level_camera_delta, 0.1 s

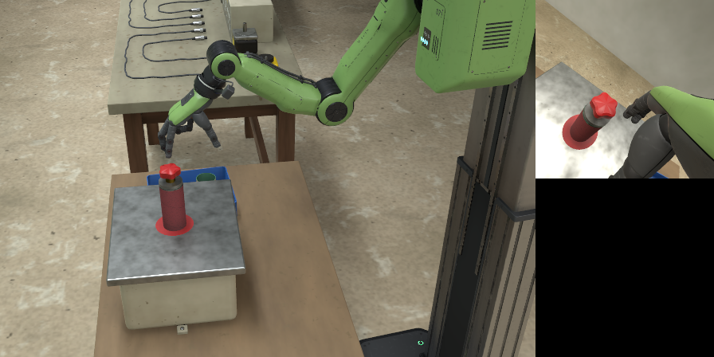R -176 799 1363, 11 99 5, -98 12 -13, 96, tips 15 -9 124, 24 103 125, 6 104 125, -10 40 66. Base. Camera 1170, 0 55 84, 100 0 0

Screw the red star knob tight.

R485499482509473513478t500513501i500487500m500488500r500500500 B500500500
